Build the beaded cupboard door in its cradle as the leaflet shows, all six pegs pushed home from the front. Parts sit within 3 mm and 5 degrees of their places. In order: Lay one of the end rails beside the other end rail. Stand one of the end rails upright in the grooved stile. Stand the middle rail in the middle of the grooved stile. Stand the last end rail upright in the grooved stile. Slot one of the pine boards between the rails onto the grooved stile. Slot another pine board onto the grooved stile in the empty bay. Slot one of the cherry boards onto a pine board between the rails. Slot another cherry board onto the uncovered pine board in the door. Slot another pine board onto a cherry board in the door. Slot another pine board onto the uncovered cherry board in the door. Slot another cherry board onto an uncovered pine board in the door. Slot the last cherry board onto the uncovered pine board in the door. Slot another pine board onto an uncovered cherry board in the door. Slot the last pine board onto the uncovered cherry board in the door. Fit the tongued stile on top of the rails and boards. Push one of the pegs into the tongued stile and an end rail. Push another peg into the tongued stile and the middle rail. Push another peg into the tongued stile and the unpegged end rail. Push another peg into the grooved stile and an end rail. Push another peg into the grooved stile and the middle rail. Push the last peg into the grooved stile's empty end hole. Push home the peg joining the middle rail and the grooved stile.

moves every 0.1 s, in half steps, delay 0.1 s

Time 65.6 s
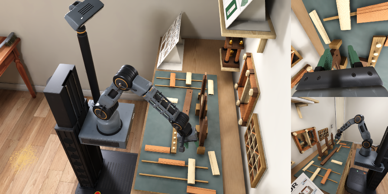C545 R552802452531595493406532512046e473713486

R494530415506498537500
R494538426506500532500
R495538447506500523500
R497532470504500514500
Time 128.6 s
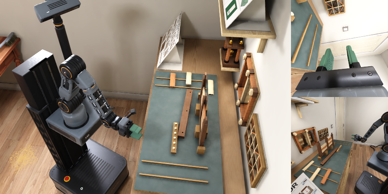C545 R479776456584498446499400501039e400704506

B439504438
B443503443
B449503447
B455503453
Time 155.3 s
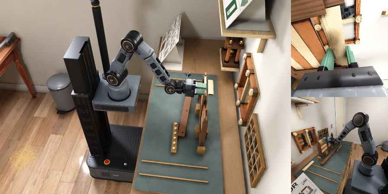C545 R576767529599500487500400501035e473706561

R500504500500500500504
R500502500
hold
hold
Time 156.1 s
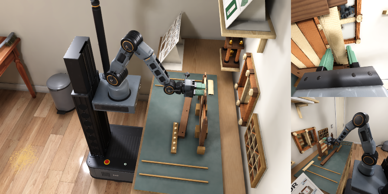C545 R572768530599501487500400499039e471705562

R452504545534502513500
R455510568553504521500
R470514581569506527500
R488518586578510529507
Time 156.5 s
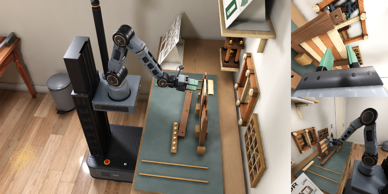C545 R563770543597520488514409462039e458701570

R504522588582514532500
R515522589580518533500
R525522583574524535500
R530522579571530537500
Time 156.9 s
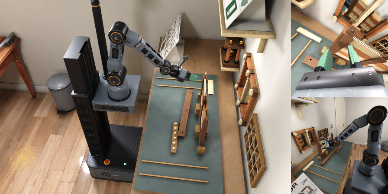C545 R566775563588548495522452415046e455700574

R534526577567538538500
R537528575563544540500
R538530573556548539500
R540530566551552537500
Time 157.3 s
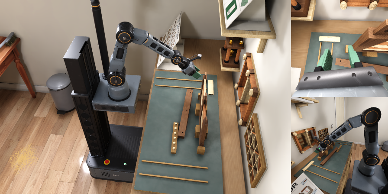C545 R575780579569573499497501400046e466702576

R541530558547558536500
R544532555540562537500
R543536549535562535500
R541536543530562533500
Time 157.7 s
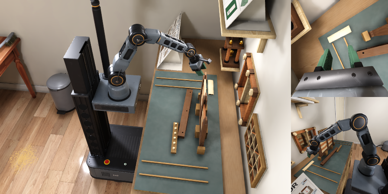C545 R584788591545589498450524417046e484711581

R539536535524560531500
R538538531520558526500
R536540521517558523500
R534540513514558522500
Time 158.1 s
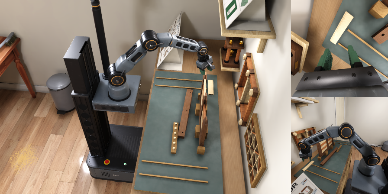C545 R592795598526596498418521448046e496721585

R531542506511556521500
R529544501509554520500
R526546491506550519500
R522548481505546515500
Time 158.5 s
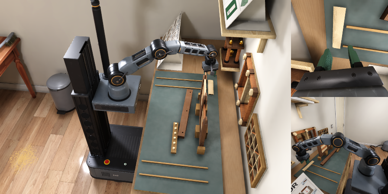C545 R599806598507600499400507493046e513743586

R517542479504536509500
R512532484502522505500
R506518489502512504500
hold
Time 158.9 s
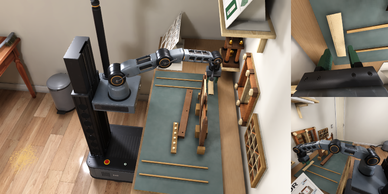C545 R601814594500600500401500513046e517755584

hold
hold
hold
hold
R502508499
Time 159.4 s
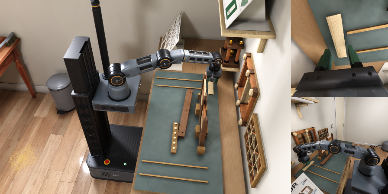C545 R601814594501600500401501513046e517755584

R502518499
R500530500
R500538500
R500538500
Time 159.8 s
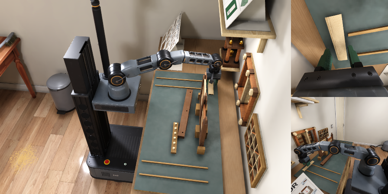C545 R602820594501600500401501513046e518757584

R500530500
R500520500
R500512500500500500481
hold
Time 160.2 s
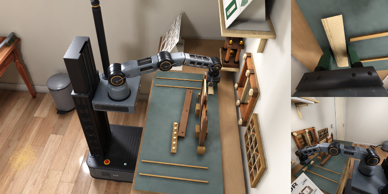C545 R602825594501600500401501513046e519759585

hold
R500500500
hold
hold
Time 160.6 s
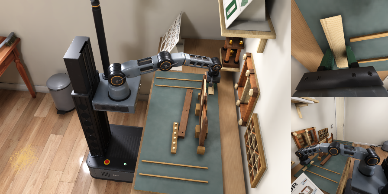C545 R602825594501600500401501513035e519759585

R500498500
R500492500
R499482498
R498462495499496498500
R497442488498492495500
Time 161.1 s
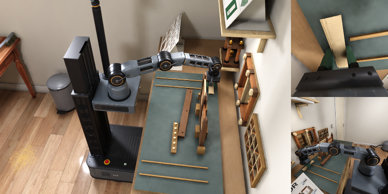C545 R601822594501600500401501513035e518756584

R496422480494482487500
R494408472491470480500
R497400464485456471500
R502396460478444466500
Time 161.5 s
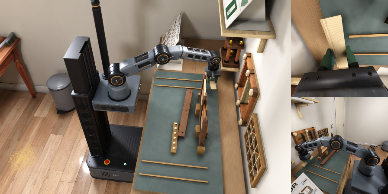C545 R601807590511599497401511499035e512742583

R508390457470436461500
R512384453463432455500
R515384445456432454500
R516386441449434454500
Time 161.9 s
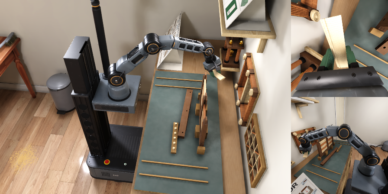C545 R603779579548587488425533443035e494718579

R513390431444438457500
R505398421438444459500
R491412410432452464500
R477426403430458470500
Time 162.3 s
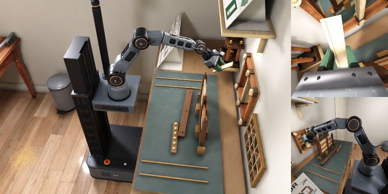C545 R604756563579559483469515406035e480708573

R466444402429464477500
R455458402430468480500
R447470403427472484500
R436478399424476485500
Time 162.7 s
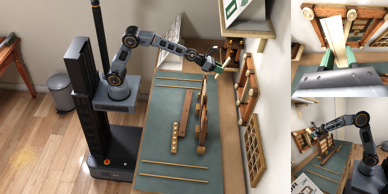C545 R595745542592534482495465407035e469703569

R431486397420478487500
R430494400422480491500
R431502402422484493500
R431510402424486492500
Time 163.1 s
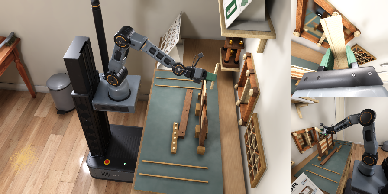C545 R580742519597515483503418443035e462702564

R439518400429490492500
R452528401436492493500
R479538411455494496500
R505544428472496497500
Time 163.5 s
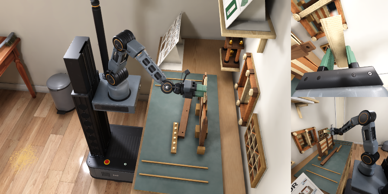C545 R567747498599502486500400491035e465705553

R519538454484500498500
R519524479
R511510495500500500500
hold
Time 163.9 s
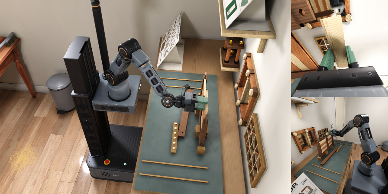C545 R570754489599499487499400501035e471710547

hold
R501500502
hold
hold
R500502500
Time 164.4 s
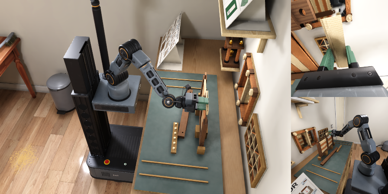C545 R571755489599499487500400501035e471710547

R500508500
R499518498
R497524499
R498528501
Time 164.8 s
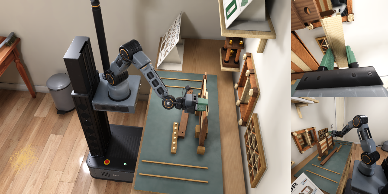C545 R571758489599500487500400501035e472711545

R500528500
R502524499
R500518500
R498514501
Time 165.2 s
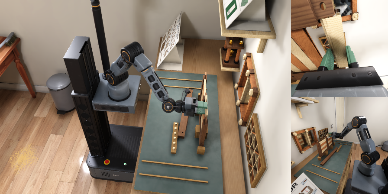C545 R571763489599499487500400501035e474712544

R500512500
R502510499
R500506500
R500502500
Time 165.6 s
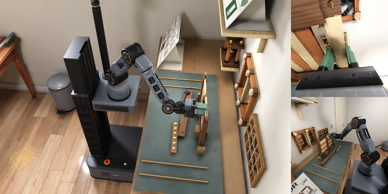C545 R571766489599499487499400501035e475713543

hold
hold
R500504500
R500510500
R500512500
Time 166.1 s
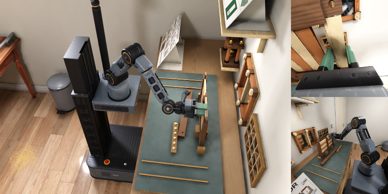C545 R571766489599499487499400501035e475714542

R500508500500500500510
R500504500500500500504
hold
R494500501
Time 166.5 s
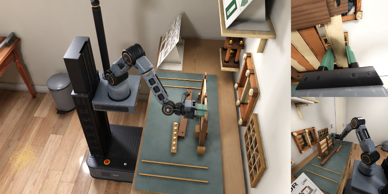C545 R571768489599499487499400501035e475714542

R486500504502502499500
R473502508507504501500
R462506512515506504500
R457516526538514512500
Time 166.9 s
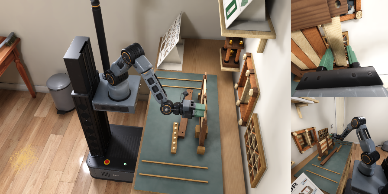C545 R566768490599501485500400497039e472711544

R460524539561522515500
R473532549575528517500
R483538551584534518515
R489540555587540514500
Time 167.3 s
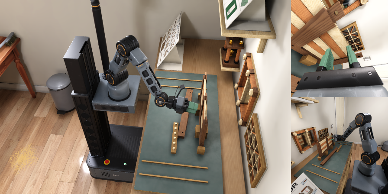C545 R559773497595518475506410457039e467706553

R493540558586544512500
R494542557584546511500
R496542556580550513500
R496540556577556512500
